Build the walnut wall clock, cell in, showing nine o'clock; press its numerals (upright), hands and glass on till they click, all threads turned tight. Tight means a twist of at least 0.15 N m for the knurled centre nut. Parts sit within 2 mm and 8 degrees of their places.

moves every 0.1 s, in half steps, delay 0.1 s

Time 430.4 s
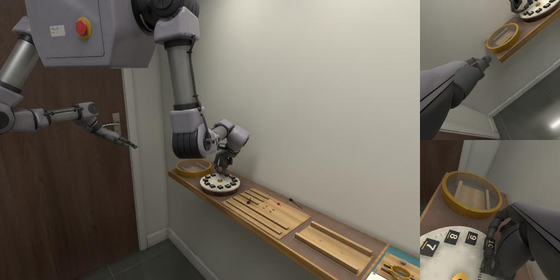C516 R511612492486599496473500596007t515530608i522559610m505545562r488543556l472540551e487549403 L389594500500600500417500444029t556396575i530357596m505347602r480355597l456377585e342534413

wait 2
R500500500499500498500
R500502500496502495500
R500504500493502492500
R500504500493500492500
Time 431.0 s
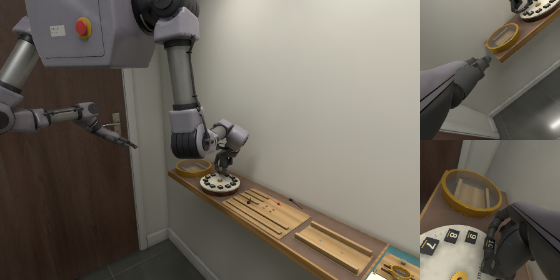C516 R511612492489599494474503597007t515530608i522559610m505545562r488543556l472540551e485549403 L389594500500600500417500444029t556396575i530357596m505347602r480355597l456377585e342534413

R500504500
R499504498
R499506498
R500508500
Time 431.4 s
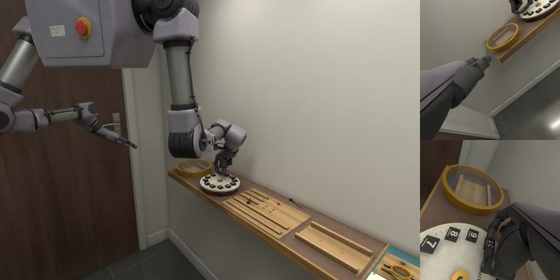C516 R511613491491599492474506596007t515530608i522559610m505545562r488543556l472540551e484549404 L389594500500600500417500444029t556396575i530357596m505347602r480355597l456377585e342534413

R501508502
R501506502
R500504500
hold
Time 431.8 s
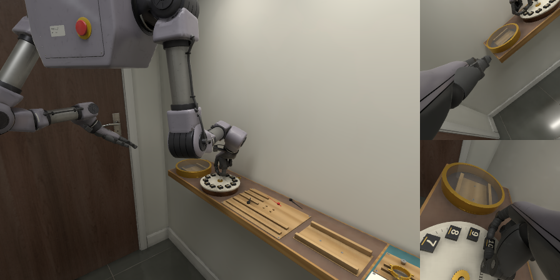C516 R511614491491599492474505596007t515530608i522559610m505545562r488543556l472540551e484549405 L389594500500600500417500444029t556396575i530357596m505347602r480355597l456377585e342534413

hold
Rt501505498i500495498
R499500498t500501500i500499500
R499496498t500499500i500501500
R500492500
R500488500t500499500i500501500
